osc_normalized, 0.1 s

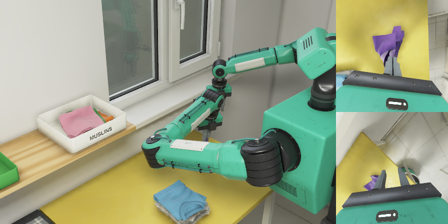R 682 -257 942, 0 0 -100, -50 -87 0, 34. L 568 -57 921, 16 -4 -99, -31 -95 -1, 2. Base. Camera -458 1077 1907, 65 -58 -49, -67 -75 0

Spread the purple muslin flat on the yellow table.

[0.000, 0.000, 0.000, 0.000, 0.000, 0.000, 0.37, -0.051, 0.019, -0.054, -0.003, -0.014, 0.000, 0.93, 0.000, 0.000, 0.000]
